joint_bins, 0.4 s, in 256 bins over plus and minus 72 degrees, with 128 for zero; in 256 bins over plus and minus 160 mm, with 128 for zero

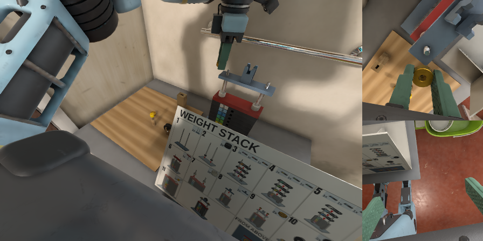R joints 148 67 -75 130 -47 114 -106, 280 -292 368, 0 0 -100, 0 -100 0, 110. L joints 142 15 -103 63 115 -98 157, 582 110 328, 0 1 -100, -94 -34 -1, 24. Torso joints 427. Base. Head 27 48. Camera 173 36 514, 60 30 -74, 45 -89 0

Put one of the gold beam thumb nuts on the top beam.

128 128 128 128 128 128 128 255 126 121 128 120 127 128 132 0 128 128 128 128 128 128
